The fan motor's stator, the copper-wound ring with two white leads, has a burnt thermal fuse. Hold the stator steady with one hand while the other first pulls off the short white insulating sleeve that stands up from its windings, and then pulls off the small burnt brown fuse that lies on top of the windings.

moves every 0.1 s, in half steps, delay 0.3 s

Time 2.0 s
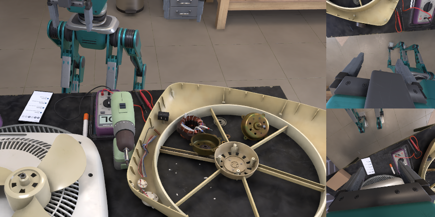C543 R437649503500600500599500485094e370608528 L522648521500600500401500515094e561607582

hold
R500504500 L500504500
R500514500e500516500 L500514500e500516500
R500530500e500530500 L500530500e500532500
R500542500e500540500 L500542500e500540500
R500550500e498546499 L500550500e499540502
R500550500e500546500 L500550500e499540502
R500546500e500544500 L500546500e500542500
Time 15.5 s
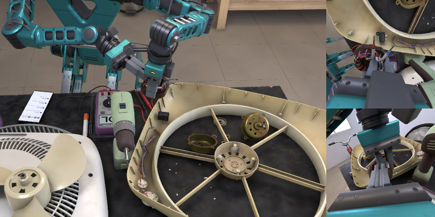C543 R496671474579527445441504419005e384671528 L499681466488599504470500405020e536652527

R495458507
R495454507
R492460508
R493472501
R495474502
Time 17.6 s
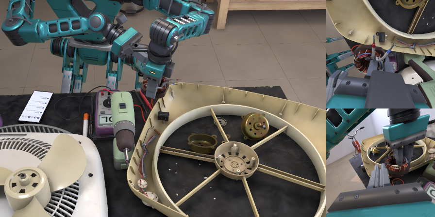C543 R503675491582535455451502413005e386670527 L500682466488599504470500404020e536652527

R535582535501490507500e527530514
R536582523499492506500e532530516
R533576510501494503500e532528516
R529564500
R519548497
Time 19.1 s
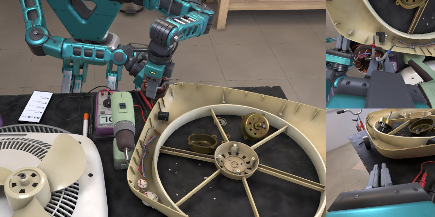C543 R517710501584542465462500408009e399683534 L500682466488599504470500404020e536652527

R500494500
R497488501
R491472505
R482458505
R475440502499500497500
R469428495499500493500e463468479
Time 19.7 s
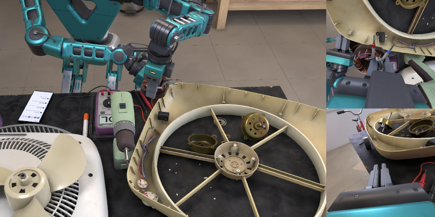C543 R517708501584542465462500408009e398682534 L500682466488599504470500404020e536652527

R471422483499498488500
R474418471498498486500
R474418460497498483500
R474418456496496481500
R475424452496498481500
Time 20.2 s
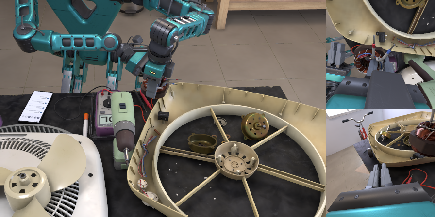C543 R509690499586537465462501407009e388675529 L500682466488599504470500404020e536652527

R477434453495498482500e475460491
R482454457496498485500e484460493
R486472459498498486500
R490490469498498490500
R494498480498500495500
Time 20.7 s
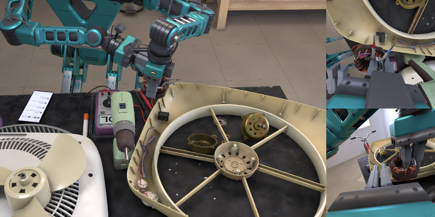C543 R502669486592519466465504406009e382664526 L500682466488599504470500404020e536652527

R498500490
hold
hold
hold
R499500502
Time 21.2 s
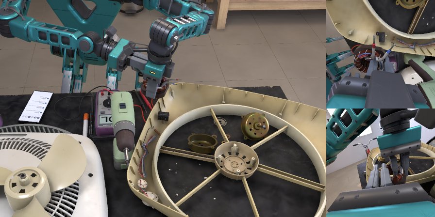C543 R501668481593514467466505406009e381660526 L500682466488599504470500404020e536652527

R502500501
R507504499502498501500
R513506495e516478498
R517506490502500501500e524524504
R521512492505498502500
R517514497
R507512499
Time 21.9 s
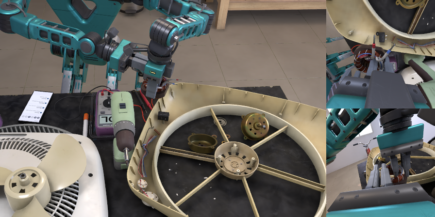C543 R503669480593515468467505406009e384659526 L500682466488599504470500404020e536652527

R500508500
R500506500
hold
hold
R499502502501500503491
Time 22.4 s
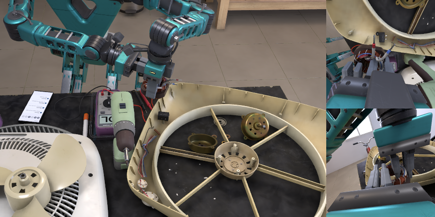C543 R506671479594516469468507406009e387664527 L500682466488599504470500404020e537652527

hold
hold
hold
hold
hold
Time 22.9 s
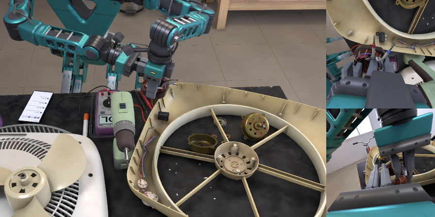C543 R506671479594516469467507406004e387663527 L500682466488599503470500404020e537652527

R498498504
R499492506
R500484509500498500500
R499476513
R499470517
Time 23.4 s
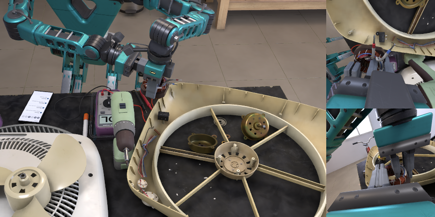C543 R506671479593517469467507406002e387662527 L500682466488599504471500404020e537652527

R500464520
R501460522
R499474517
R499476513e491494500
R500476511e498502499
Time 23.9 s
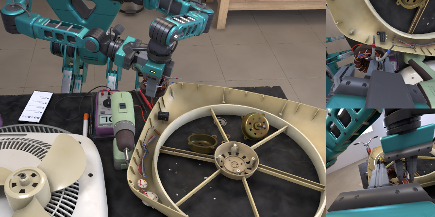C543 R506665482594517469468507406002e386655526 L500682466488599504471500404020e536652527

R499480508
R499484506
hold
hold
hold
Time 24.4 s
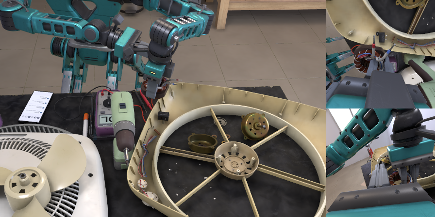C543 R506659485594517470468507405002e385654526 L500682466488599504470500404020e536652527

R501502512501502503500 L509498500500508500500
R505506522502504505500 L521498496500516500500
R509522530501508507500 L541500492498526499500
R510544531501510512500 L553502489497538501500
R509568524502512514500e513550506 L562504488497544501500
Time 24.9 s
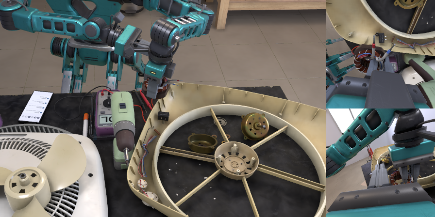C543 R506660488593519468466507406002e385654526 L503682465488599504462499407020e537652527

R507588518502512514500e518556508 L566506485497546501500
R507598514502512514500e519556511 L566506485497546501500
R506600511502512516500 L566506485497546501500
R505598513502512516500 L560508487497542501500
R505598513502512514500 L551518488497536501500
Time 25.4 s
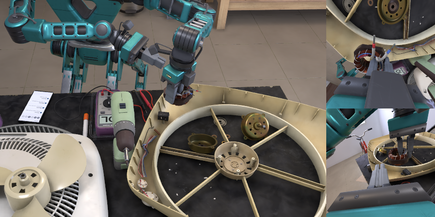C543 R508680493586531459456504410002e389669528 L519684462488599506430496428020e538652528

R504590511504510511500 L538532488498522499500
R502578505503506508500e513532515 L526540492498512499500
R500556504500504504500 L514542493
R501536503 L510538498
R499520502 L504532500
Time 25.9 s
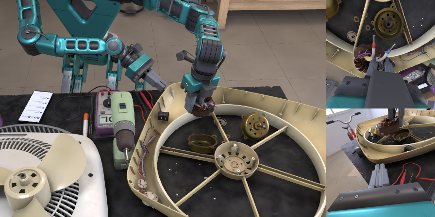C543 R510706496577542452447500415002e394683533 L532693458489599506413493451020e537653527

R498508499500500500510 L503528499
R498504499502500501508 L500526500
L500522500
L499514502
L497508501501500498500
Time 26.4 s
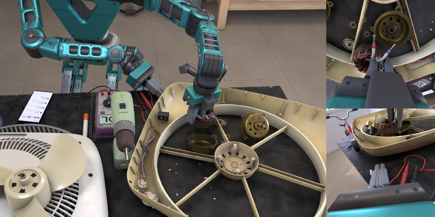C543 R510710496577542451446500416010e395686534 L533702458489599506413493451020e538658528

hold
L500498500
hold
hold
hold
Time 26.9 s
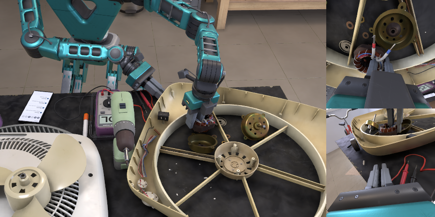C543 R510710496577542451446500416010e395686534 L533705458489599506413494451020e538659528

hold
R500496500 L503498503497500497500
R500488500 L505498504493500495500
R496472505 L506498507
R487458510 L504498506
R470450517 L501500503
R455446528e453478482 L502502501
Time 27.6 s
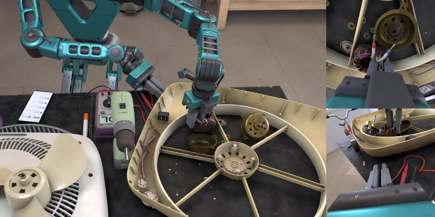C543 R509707496577542451446501416010e394684533 L533705459491600503413494451020e540659530

R439454539e439482484 L500506500e505496504
R429462547 L499508502
R426470548 L499506502
R430476543 L500508500
R448484534 L500508500
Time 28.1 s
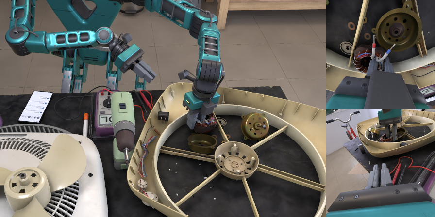C543 R496695505577542451446500416010e380680530 L534707459491600503413494451020e541659531

R466490522 L500504500
R484496511 L502504501
hold
hold
hold
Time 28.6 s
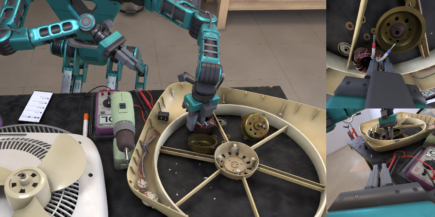C543 R483691513577542451446500416010e369681530 L533709459491600504413494451020e541660530

L500502500
L500504500498500499513
L500502500
L500498500
L502492501
R500498500 L502482501
L501474498
L500466500
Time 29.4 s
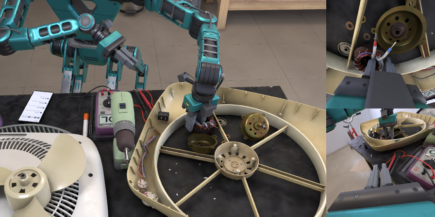C543 R483691513577542451446501416010e370681530 L533709459491600504413494451033e541660531

L498458505
L497448512
L495440517
L492438523
L491442525
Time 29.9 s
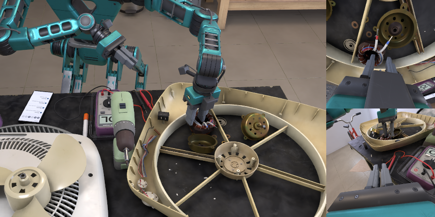C543 R483690513577542451446501416010e370681530 L533700460492600503413494451033e541657531

L494450519
L494466513500500500500
L497482507
L498492504
hold
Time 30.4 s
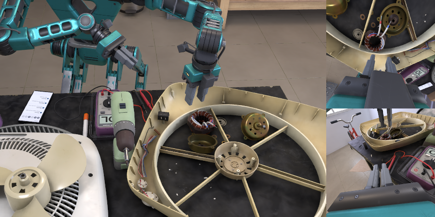C543 R483690513577542451446501416010e370681530 L532684466492600503413494451033e544653534

hold
hold
hold
hold
hold
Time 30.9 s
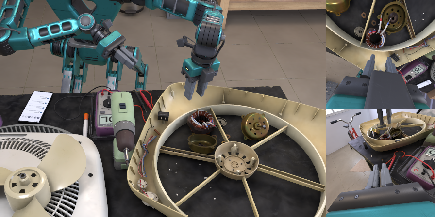C543 R483690513577542451446501416010e370681530 L531683466492600503413494451033e544652534

hold
hold
hold
hold
hold
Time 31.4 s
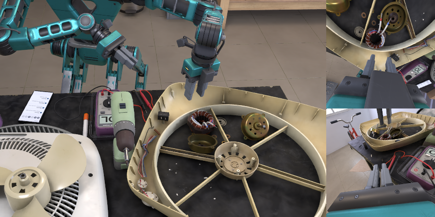C543 R483690513577542451446501416010e370681530 L531683466492600503413494451033e544652534

done
